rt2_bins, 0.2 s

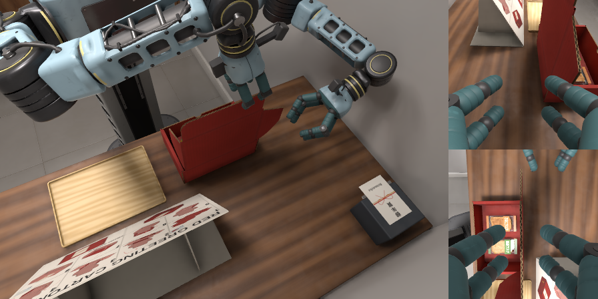R 486 46 324, 5 25 -97, 96 -28 -2, 34, tips 19 -25 131, 19 25 131, -19 25 131, -19 -25 131. L 572 172 171, -25 -81 -53, -96 28 2, 41, tips 19 29 131, 19 -29 131, -19 -29 131, -19 28 131. Base. Camera 737 -270 774, -35 36 -87, 68 73 3

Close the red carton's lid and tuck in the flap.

0 128 128 128 128 128 128 178 128 128 128 128 128 128 128 128 128 128 128 128 128 127 127 128 127 128 159 128 128 128 128 128 128 128 128 128 128 128 128 128 128 128
